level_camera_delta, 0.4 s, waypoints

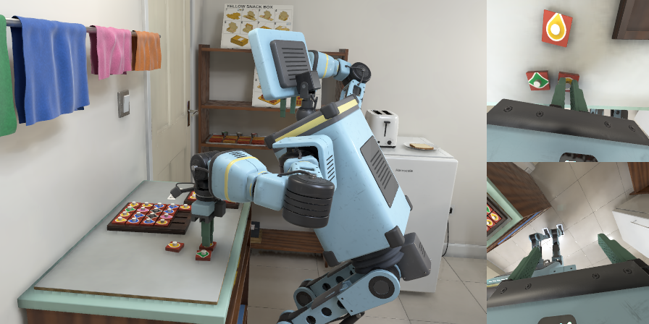R 195 259 1730, 0 100 0, 43 0 90, 110. L -81 501 1013, 0 100 0, 28 0 96, 11. Base. Camera 1392, 1 27 96, 100 -3 0

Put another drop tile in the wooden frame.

R500500500 L486461530500497500490 B500500500
